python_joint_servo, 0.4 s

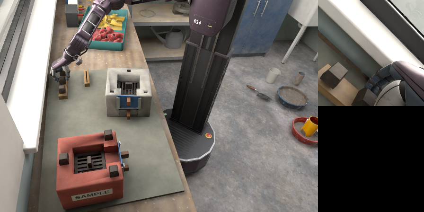R joints 82 51 -121 56 -117 38 -102, 582 -466 63, 0 0 -100, 71 -70 0, 29, tips 13 18 104, 19 59 106, 5 60 106, -8 34 56, -18 32 50. Torso joints 735. Base. Camera 1166 312 815, -65 -30 -70, -50 86 11
arm.servo_j([1.424, 0.882, -2.105, 0.982, -2.041, 0.668, -1.778])
arm.gripper.move(0.029)
arm.move_thumb(0.013, 0.018, 0.104)
arm.move_index(0.019, 0.059, 0.106)
arm.move_middle(0.005, 0.060, 0.106)
arm.move_ring(-0.008, 0.034, 0.056)
arm.move_little(-0.018, 0.032, 0.050)
torso.move(0.735)
base.move(0.000, 0.000, 0.000)

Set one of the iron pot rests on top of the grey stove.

arm.servo_j([1.395, 0.865, -2.102, 0.951, -2.040, 0.645, -1.773])
arm.gripper.move(0.010)
arm.move_thumb(0.013, 0.022, 0.104)
arm.move_index(0.019, 0.053, 0.106)
arm.move_middle(0.005, 0.055, 0.106)
arm.move_ring(-0.008, 0.034, 0.055)
